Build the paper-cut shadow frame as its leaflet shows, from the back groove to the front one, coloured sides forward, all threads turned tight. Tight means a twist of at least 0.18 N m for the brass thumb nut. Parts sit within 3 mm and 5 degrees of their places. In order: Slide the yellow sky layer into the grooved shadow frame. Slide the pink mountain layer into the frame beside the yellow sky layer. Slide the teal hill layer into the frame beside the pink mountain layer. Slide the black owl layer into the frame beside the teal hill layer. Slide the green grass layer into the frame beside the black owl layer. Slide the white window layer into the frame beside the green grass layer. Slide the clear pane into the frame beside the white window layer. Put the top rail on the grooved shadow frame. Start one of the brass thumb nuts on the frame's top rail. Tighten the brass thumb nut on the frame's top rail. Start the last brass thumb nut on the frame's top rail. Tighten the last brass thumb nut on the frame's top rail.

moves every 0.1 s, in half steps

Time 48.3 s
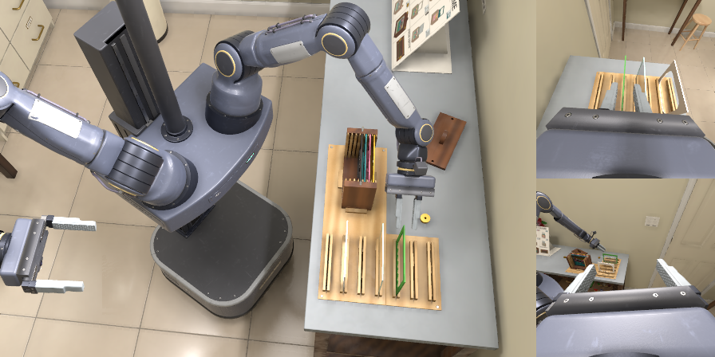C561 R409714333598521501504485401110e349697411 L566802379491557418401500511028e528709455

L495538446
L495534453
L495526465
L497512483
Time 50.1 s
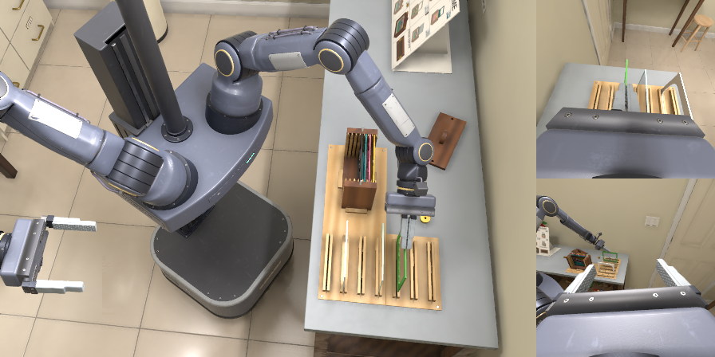C561 R409714333598521501504485401110e349697411 L565799369491557418401500511002e525711449

L499388502
L498384506
L494390523
L487402542500500500500
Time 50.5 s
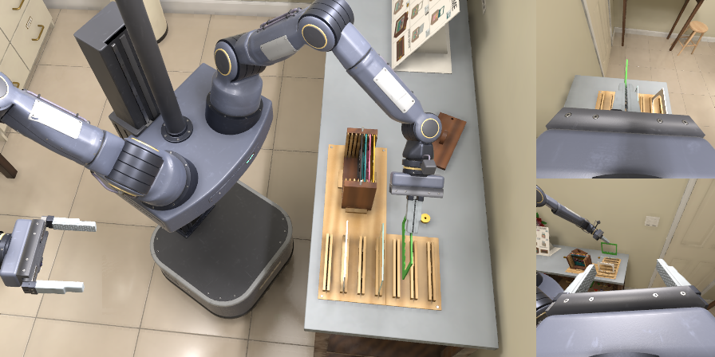C561 R410714333598521501504485401110e349697411 L565776370491557419401500511002e516698455

L476430571
L466460593e463450566
L462484607e466456569
L462494610
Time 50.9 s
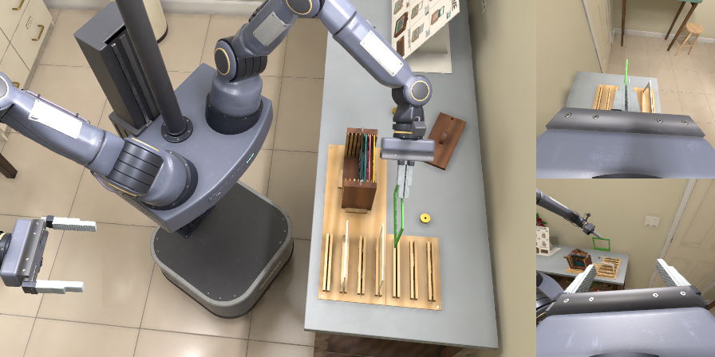C561 R409714333598521501504485401110e349697411 L559766387492557418400500510002e508687469

L462500610
L462502610
L462502610
L463500612
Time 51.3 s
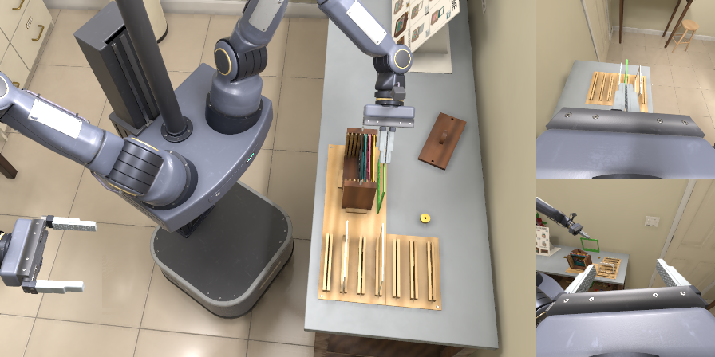C561 R409714333598521501504485401110e349697411 L551766410492557418401500510002e502682484

L461500611
L463502605
L470512588
L479524568
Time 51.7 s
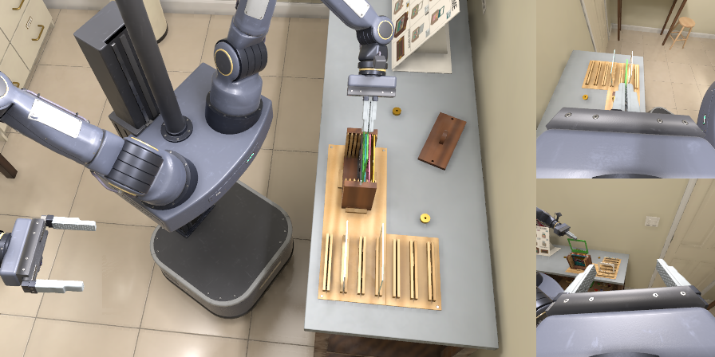C561 R409714333598521501504484401110e349697411 L543767431492557418401500510002e494680497

L488534540
L495536518
L499524504
hold
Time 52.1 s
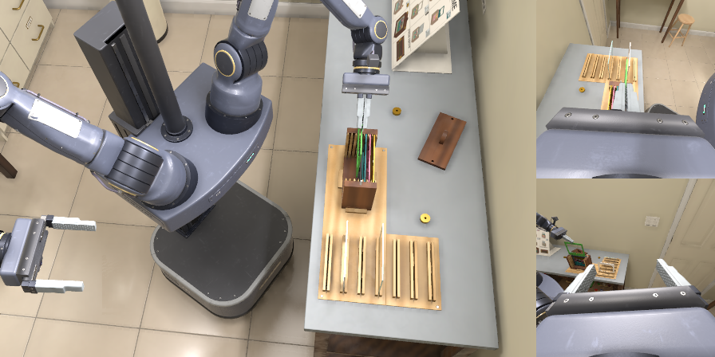C561 R409714333598521501504484401110e349697411 L542773436491557418401500511002e497680496

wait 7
L500500500
hold
hold
hold
L500508500
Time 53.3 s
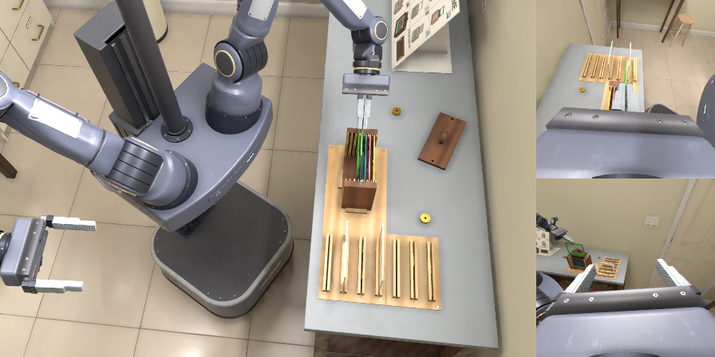C561 R409714333598521501504484401110e349697411 L542773436491557419401500510002e497680496

L500516500
L500520500
L500522500
L499530502
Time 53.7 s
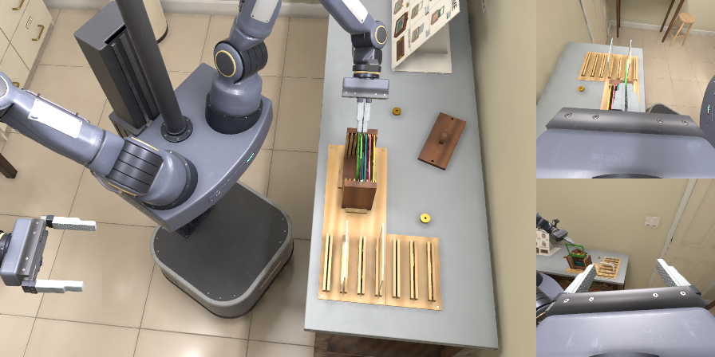C561 R409714333598521501504484401110e349697411 L542777436491557419401500511002e500682494

L499540502
L500558500
L502574501
L502582501e568542456
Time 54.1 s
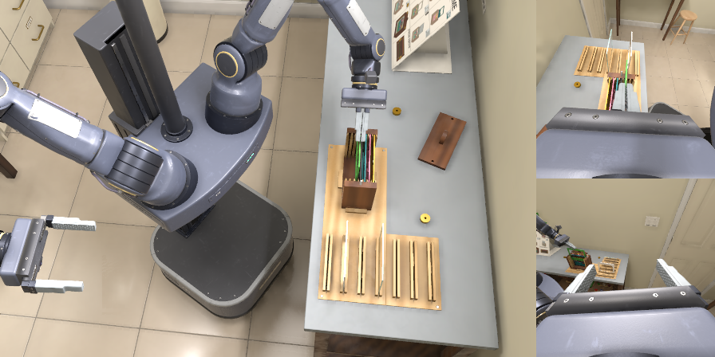C561 R409714333598521501504484401110e349697411 L542789436491557418401500511002e510686488

L499578502e564546459
L499558502
L499540502
L500524500
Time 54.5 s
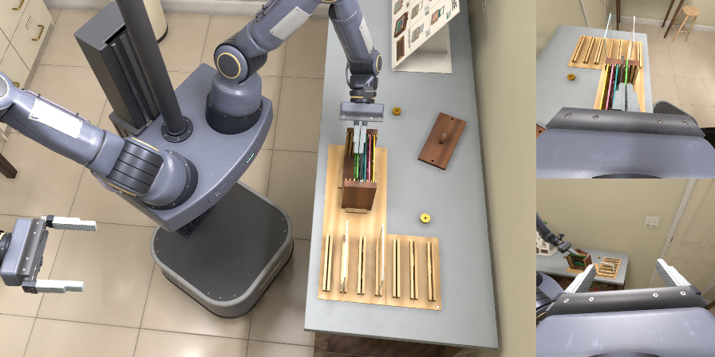C561 R410714333598521501504484401110e349697411 L542801436491557418401500511002e521695482

L500516500500500500526
hold
hold
hold
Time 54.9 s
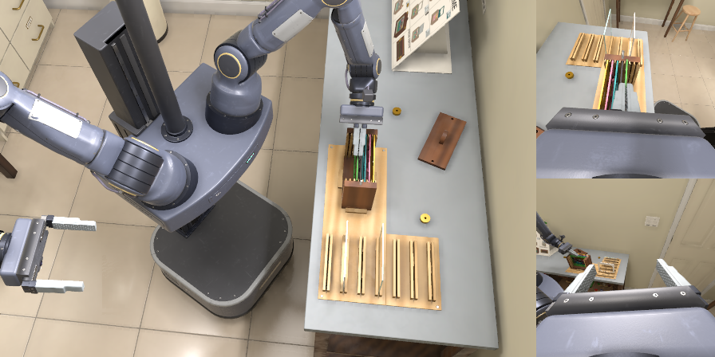C561 R409714333598521501504484401110e349697411 L542804436491557419401500511002e523696481

hold
L499500502
hold
hold
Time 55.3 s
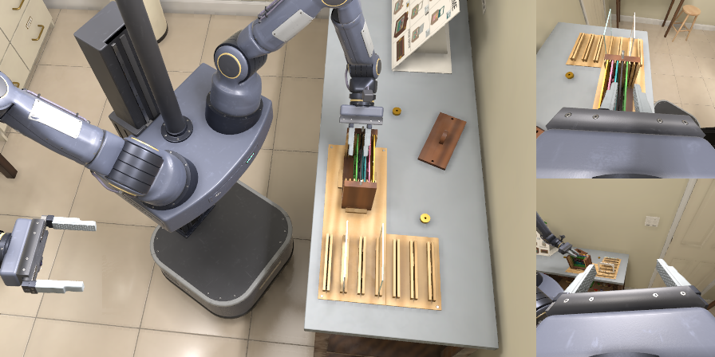C561 R409714333598521501504484401110e349697411 L542804436491557419401500511028e523696481

hold
L497472493
L495448479
L488450446503500499500
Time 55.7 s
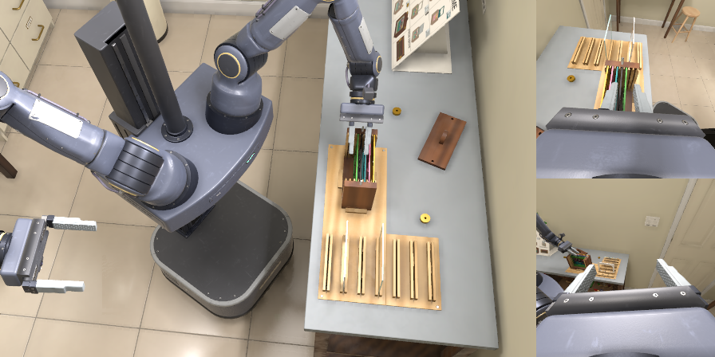C561 R410714333598521501504484401110e349697411 L542801435491557418401500510028e519692482

L483470414
L481482396503500499500
L479490392
L479494392
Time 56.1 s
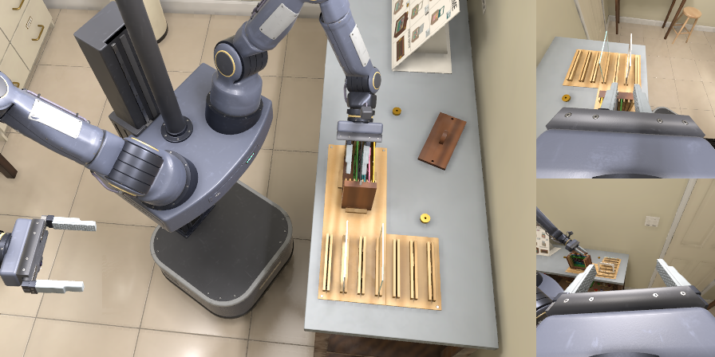C561 R409714333598521501504484401110e349697411 L538795414491559420401500511028e513689476

L481496396503500499500
L482504398e492510440
L484512410e499516437
L490518436
